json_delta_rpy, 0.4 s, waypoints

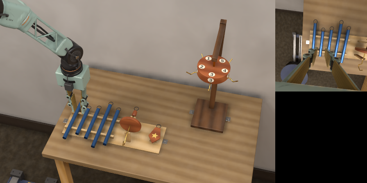R 723 -405 862, -1 1 -100, -2 -100 -1, 32. Camera -459 -1065 2414, 64 21 -74, 27 -96 -3

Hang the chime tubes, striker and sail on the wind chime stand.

{"arm": {"position": {"x": -5.0, "y": 0.6, "z": -98.8}, "rotation": {"roll": -0.5, "pitch": -0.3, "yaw": 0.9}}}
